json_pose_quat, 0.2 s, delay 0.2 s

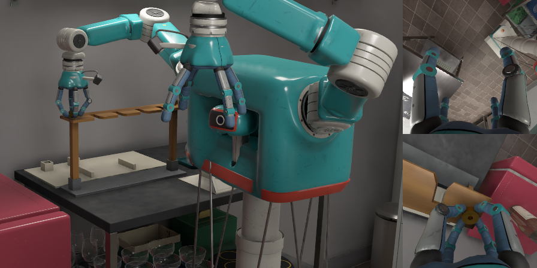R 307 -526 248, -1 1 -100, 98 -22 -1, 25, tips 0 -19 122, 20 0 122, 0 20 123, -19 0 122. L 435 398 436, 0 0 -100, 0 -100 0, 126, tips 0 73 123, 73 0 123, 0 -73 123, -73 0 123. Base. Camera 1018 1315 656, -52 -82 -23, -85 53 3
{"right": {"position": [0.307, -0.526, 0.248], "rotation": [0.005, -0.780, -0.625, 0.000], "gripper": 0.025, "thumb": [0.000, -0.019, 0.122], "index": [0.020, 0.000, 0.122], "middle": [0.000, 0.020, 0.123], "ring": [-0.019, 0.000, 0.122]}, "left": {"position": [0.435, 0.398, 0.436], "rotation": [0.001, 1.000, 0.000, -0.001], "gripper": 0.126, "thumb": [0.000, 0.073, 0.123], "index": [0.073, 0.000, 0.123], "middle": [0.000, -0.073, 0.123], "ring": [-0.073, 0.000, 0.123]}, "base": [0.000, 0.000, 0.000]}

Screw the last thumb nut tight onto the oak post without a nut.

{"right": {"rotation": [0.005, -0.723, -0.691, 0.000], "gripper": 0.010, "thumb": [0.000, -0.010, 0.119], "index": [0.008, 0.000, 0.117], "middle": [0.000, 0.006, 0.117], "ring": [-0.009, 0.000, 0.118]}, "left": {"position": [0.436, 0.398, 0.436]}}
